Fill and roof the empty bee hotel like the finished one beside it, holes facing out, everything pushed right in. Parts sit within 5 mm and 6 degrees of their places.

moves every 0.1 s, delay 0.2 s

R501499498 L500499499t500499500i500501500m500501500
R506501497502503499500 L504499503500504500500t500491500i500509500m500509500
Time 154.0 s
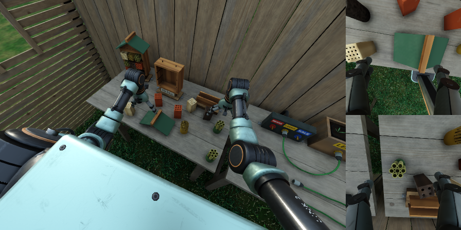C556 R570660352500600500409500540126t500425646i512574647m488574647e556599273 L457660367500600500591500460126t500575645i512426647m488426647e428619295

R514504496505507498500 L509500509500511501500t500488500i500512500m500512500
R525507495508512498500 L516501517499520502500t500489500i500511500m500511500
R534509494512519497500 L522501524498529502500t500491500i500511500m500511500
R536509492516521497500 L525500525498533503500t500493500i500511500m500511500
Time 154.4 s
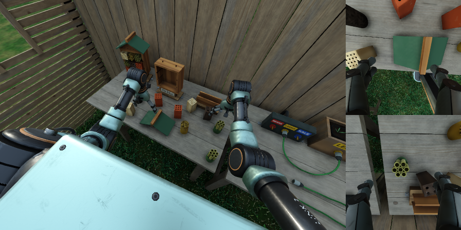C556 R575661351502600505412500547126t500425646i512574647m488574647e557602271 L460661371499600499586500449113t500566646i512436647m488436647e431619297

R533507490518519498500 L526499524498535505500t500494500i500511500m500511500
R528503487518515498500 L524497521498536506500t500494500i500511500m500511500
R522501484517511498500 L523496519497537507500t500494500i500511500m500511500
R516501480517508498500 L520496515497532506500t500493500i500510500m500510500
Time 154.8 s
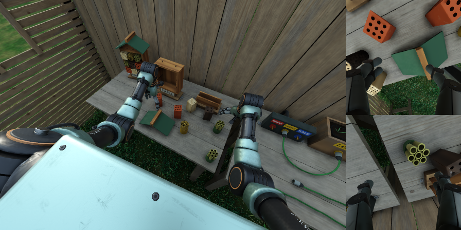C557 R589665349510596526429488569126t500425646i512574647m488574647e558613259 L470661382493600497551501414092t500557646i512448647m488448647e447614307

R512500477516506498500 L514496510498522505500t500492500i500504500m500504500
R507498474516505499500 L507497504500512503500t500491500i500503500m500503500
R503496471516504499500 L502498500500505501500t500498500i500501500m500501500
R500492470517504498500 Lt500497499i500507499m500507499
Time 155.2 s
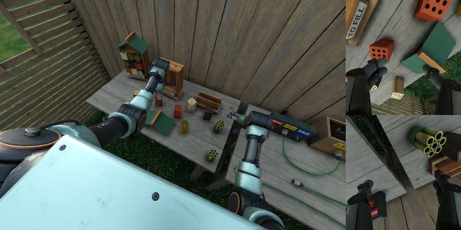C557 R596665341517586548437472572126t500425646i512574647m488574647e556624242 L477660388483598497513500401075t500549646i512457647m488457647e460606314

R499487470517504497500 Lt500499500i500501500m500501500
R500483470516503493500 L500499499501500500500t500496500
R504479468516502487500 Li500501500m500501500
R508475466513499481500 Lt500497500i500499500m500499500
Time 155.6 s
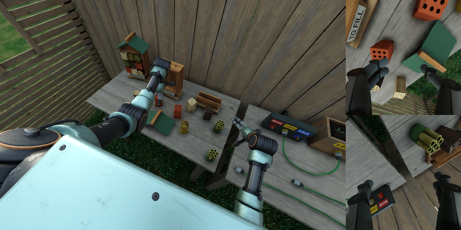C556 R596660329523571566439457567126t500425646i512574647m488574647e551630221 L477660388483598498510500401068t500545646i512461647m488461647e461606314

R511473463509496475500
R512472461506494470500
R511471460504492467500
R508473465502491469500
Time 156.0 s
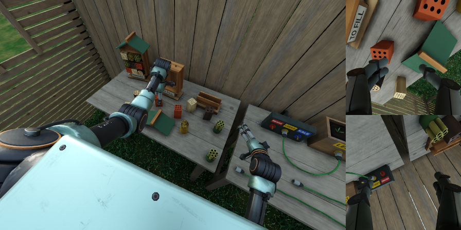C556 R600649314539549578425468558126t500425646i512574647m488574647e544630200 L478660388482598498510500401065t500542646i512460647m488460647e461606314

R504478473500492475500
R502485483499495483500
R501492491499497490500
R500497496500499495500
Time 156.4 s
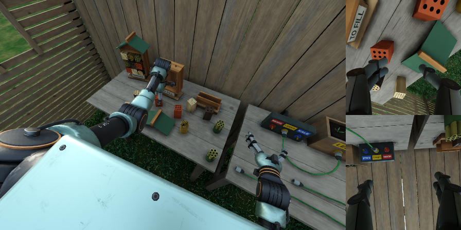C556 R603638301545530584412501547126t500425646i512574647m488574647e546625180 L478660389482598498510500401066t500542646i512460647m488460647e461606315

hold
hold
hold
hold
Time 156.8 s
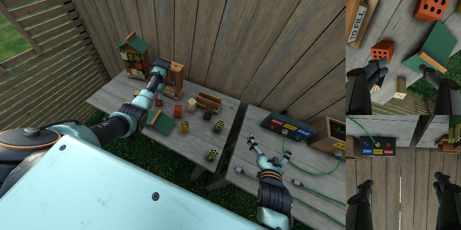C556 R603637300546527585411507546126t500425646i512574647m488574647e547624176 L478660389482598498510500401066t500542646i512460647m488460647e461606314

hold
L499498498
R499499498
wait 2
R500499499
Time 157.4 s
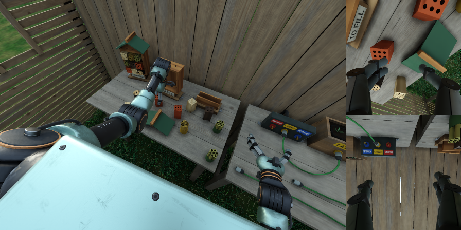C556 R603637299546528584411507546126t500425646i512574647m488574647e547624176 L477660388482598498510500401066t500542646i512460647m488460647e461606314

hold
B505502500
R500499499 B517508500
B530514500
B537517500
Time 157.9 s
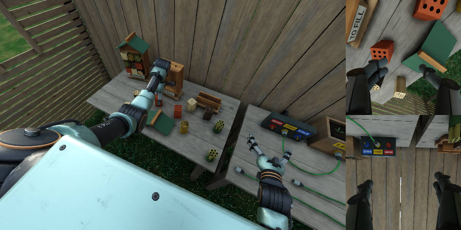C556 R603637300546527585411507546126t500425646i512574647m488574647e547624177 L477659389482598499510500401066t500542646i512460647m488460647e461606315

B533515500
B521510500
hold
hold
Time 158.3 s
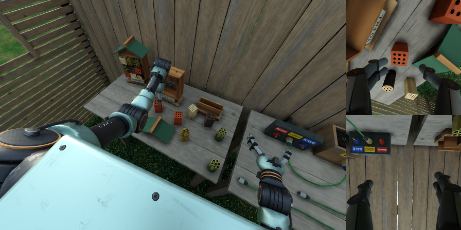C557 R603637299546528584411507546126t500425646i512574647m488574647e547624175 L478660388482598498510500401066t500542646i512460647m488460647e461606313

hold
hold
hold
hold
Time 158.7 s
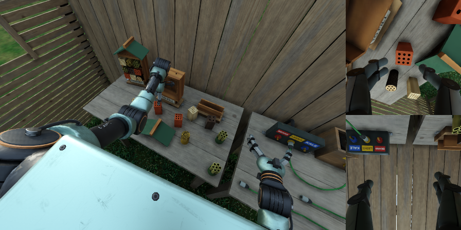C556 R603636299546527585411507546126t500425646i512574647m488574647e547623176 L477659388483598499510501401066t500542646i512459647m488459647e461607315

hold
hold
hold
hold
